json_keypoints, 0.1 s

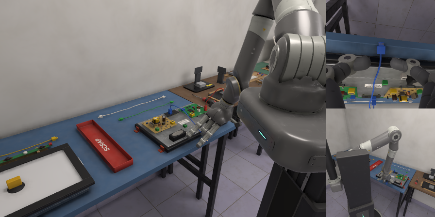R 127 -383 847, 26 -21 -94, 75 66 6, 33, tips 0 -29 158, 30 125 157, 0 27 160, -30 125 157. Base. Camera 436 501 1447, -9 -88 -46, -100 9 3
{"arm": {"points": [96.5, -357.5, 960.2, 107.5, -400.1, 845.5, 147.4, -365.3, 848.6], "thumb": [0.0, -29.4, 157.6], "index": [30.3, 125.0, 156.7], "middle": [0.0, 27.0, 159.8], "ring": [-30.3, 124.9, 156.7]}, "base": [0.0, 0.0, 0.000]}

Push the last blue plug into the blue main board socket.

{"arm": {"points": [96.6, -356.9, 959.5, 108.3, -399.9, 845.0, 148.3, -365.0, 848.3], "thumb": [0.0, -29.4, 157.3], "index": [30.3, 125.0, 156.8], "middle": [0.0, 27.1, 159.7], "ring": [-30.3, 125.1, 157.1]}}
